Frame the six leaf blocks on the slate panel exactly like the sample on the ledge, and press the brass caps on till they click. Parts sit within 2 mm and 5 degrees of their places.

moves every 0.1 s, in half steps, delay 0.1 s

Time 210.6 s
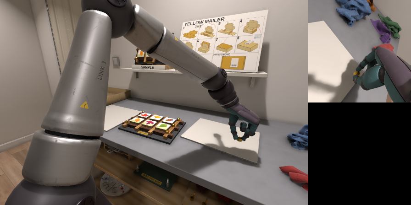C517 R570568363500600500597500474002t515533624i516558626m506544567r490540558l479540553e471477331

R390496570500458500500
R390496570500458502500
R390496572500458502500m500501498r499502499l500501499
R389496570500458502500
R389496570502458500500
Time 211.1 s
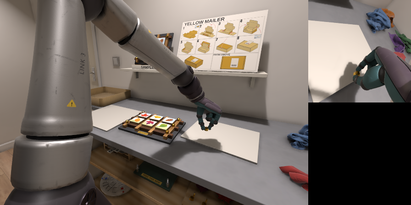C517 R545566379500600499600500506003t515533624i516558626m507544564r490542556l478541551e460472322

R389496570502458500500
R390496570502458500500
R390496570500458500500
R390496570500458500500
R389496570500458502500
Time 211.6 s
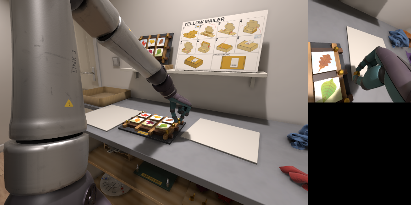C517 R520566396501600500592500539003t515533624i516558626m507545562r490543556l478542550e455470316

R389494570502458502500
R391494568502458500500
R391496568502458500500
R391496568500458500500
R390496570500458502500
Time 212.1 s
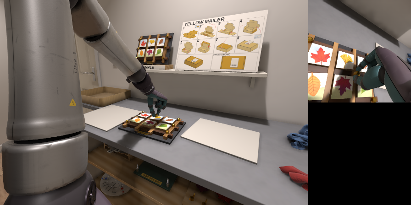C517 R495565412501600500575500567003t515533624i516558626m507545562r490543556l478542550e453471317

R391496568500458502500
R396500565502460502500
R424518547502470500500
R455536527502482500500
R482532508
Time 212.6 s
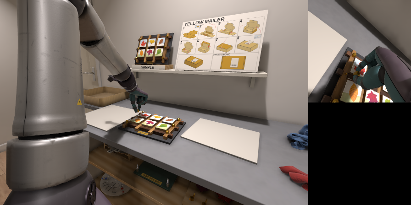C517 R471566427500600500551500586003t515533624i516558626m507545562r490543556l478542550e452473324

R494516501
hold
hold
R501508496
R501514496
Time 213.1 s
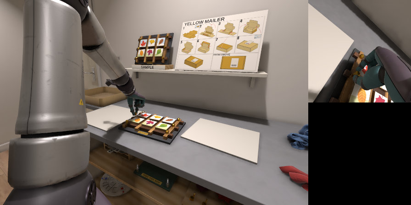C517 R469570429500600500548500588003t515533624i516558626m507545562r490543556l478542550e451474326

R501518496
R501514496
R501508496
Rt503513496
R500500498
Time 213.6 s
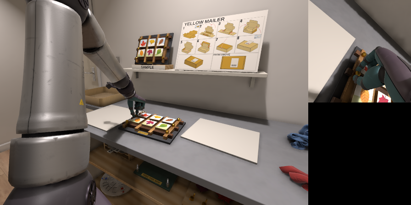C517 R469573428500600500548500588003t515533624i516558626m507545562r490543556l478542550e451475328

hold
hold
Rt501509497i501491497
Rt500503499i500497499
Rt500499500i500501500
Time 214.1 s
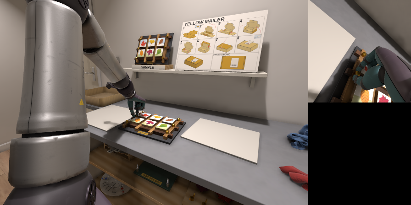C517 R469574428500600500548500588003t516533624i516558626m507545562r490543556l478542550e451475328

Rt500497500i499503500
Rt500495500i499505500
Rt500495500i499506500m500499505r500498504l500498504
Rt500498500i500504500m500499504r500499504l500499503
Rm500499507r500498507l501498505
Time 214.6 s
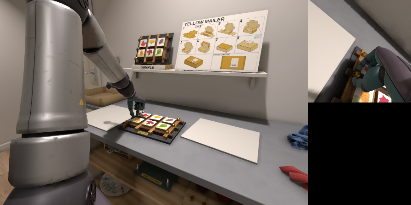C517 R469574428500600500548500588012t515528624i515565626m507544565r490541558l478541553e451475328

R500494498l501499503
R500478498m500501504r500500503
R500460498m500501503r500500502l500500502
R501448496r500500502
R499446496m499500502l500500502
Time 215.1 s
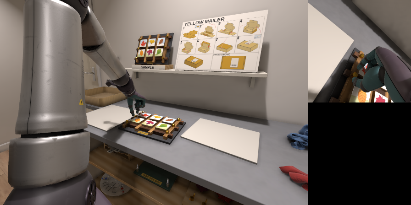C517 R469569429500600500548500588012t515528624i515566626m507544572r490540564l478539557e451474326

R499462496r500500501
Rr500500501l501500501
Rm500499501l501500501
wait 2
Rt504502500i499503500m500500501
Rt527513498i500518501m500500514r500499505l500500501
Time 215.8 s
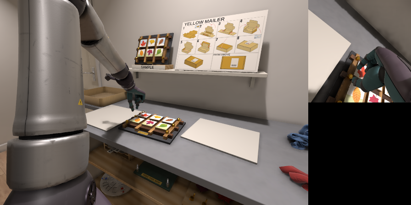C517 R469564428500600500548500588011t515528624i515566626m506543574r490540566l479539559e452473323

Rt545532485i500550492m498529546r499509534l499500516
Rt544549469i509566476m496582543r494551553l492520540
Rt520556458i508552474m496601512r493595530l483563537
Rt495546463i509524483m501573484r494586499l480576510
Rt490524480i505507493
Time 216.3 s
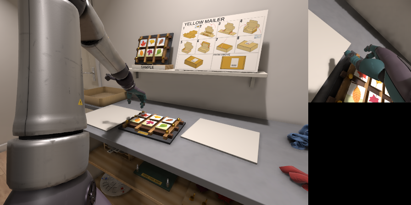C517 R469564428500600500548500588034t571578594i522634607m502620624r485592622l471563602e452473323

Rt493506496i502498502m502505495r500513490l497520488
Rt499492507i494478517m500480512r501494504l500503497
Rt494478513i491445527m499433515r502457516l503480511
Rt482466511i493423519m501405483r505415497l511443508
Rt469458501i498432504m503426456r506418459l517428478
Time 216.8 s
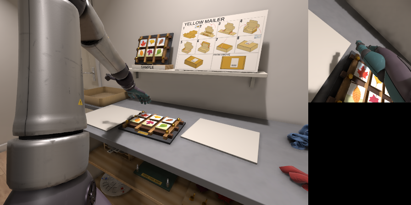C517 R469564428500600500548500588009t558592584i519615620m503618623r484622614l460611595e452473323

Rt472465493i501463497m502467458r505453451l513449461
Rt482480494r502488470l509483466
Rt492492497i500497499m500498493l503498486
Rt497498498m500500495r500500494l501500494
R505500505502504500500t498498499l500500496
